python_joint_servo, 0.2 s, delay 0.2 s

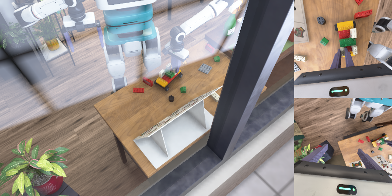R joints 98 51 -66 113 -72 115 -112, 377 -228 372, 0 0 -100, 0 100 0, 128. L joints 85 53 -109 123 -106 72 21, 354 212 82, 0 0 -100, -78 -63 0, 15. Torso joints 397. Base. Camera 1348 -73 1215, -59 6 -81, 17 98 -5
right.servo_j([1.706, 0.885, -1.151, 1.980, -1.260, 2.008, -1.959])
right.gripper.move(0.128)
left.servo_j([1.487, 0.924, -1.911, 2.139, -1.841, 1.260, 0.374])
left.gripper.move(0.015)
torso.move(0.397)
base.move(0.000, 0.000, 0.000)

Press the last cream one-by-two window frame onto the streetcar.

left.servo_j([1.486, 0.924, -1.912, 2.137, -1.843, 1.258, 0.373])
left.gripper.move(0.030)
